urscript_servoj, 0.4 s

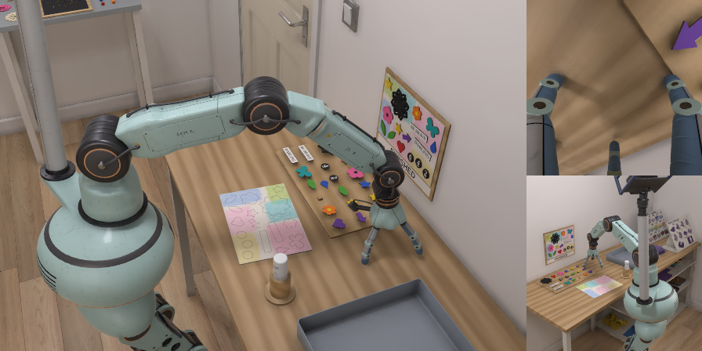R joints 37 65 60 0 43 -34, 526 -425 818, 7 -12 -99, 100 -4 8, 142, tips 0 -84 146, 70 41 147, -71 41 147. Torso joints 308. Base. Camera -396 -1043 1968, 48 59 -65, 77 -63 -1
servoj([0.6416, 1.1268, 1.0534, 0.0019, 0.7567, -0.5919])
rq_move(0)
set_thumb([0.000, -0.084, 0.146])
set_index([0.070, 0.041, 0.147])
set_middle([-0.071, 0.041, 0.147])
set_torso([0.308])
set_base([0.000, 0.000, 0.0000])

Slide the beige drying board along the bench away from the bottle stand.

servoj([0.5576, 1.0538, 1.2219, -0.0164, 0.6563, -0.4907])
set_thumb([0.000, -0.078, 0.148])
set_index([0.073, 0.040, 0.145])
set_base([0.000, 0.000, 0.0001])
